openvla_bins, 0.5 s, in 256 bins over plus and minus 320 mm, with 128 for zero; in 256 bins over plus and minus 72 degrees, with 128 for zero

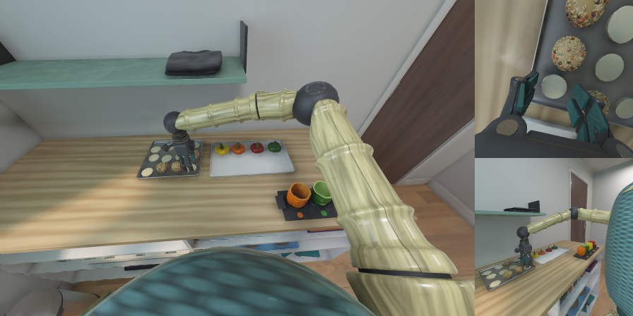R -237 26 774, 0 70 72, -8 -71 70, 64. Base. Head 11 45. Camera 1437, 0 -70 -71

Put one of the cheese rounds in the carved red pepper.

128 134 133 128 128 128 146 128 128 128 128 128
